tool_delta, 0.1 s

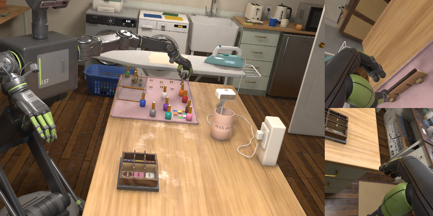R -332 568 986, 0 100 0, 91 -1 -42, 96, tips 15 -12 123, 21 106 124, 4 106 125, -13 107 122, -28 104 102. L 212 706 2074, 8 95 29, -100 9 -1, 22, tips 15 -29 124, 23 -65 125, 7 -65 125, -10 -40 66, -21 -39 60. Base. Camera 1626, 4 41 91, 99 -11 0

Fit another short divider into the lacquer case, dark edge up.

R500500500t500500500 L500500500t500500500i500500500m500500500r500500500l500500500 B500500500
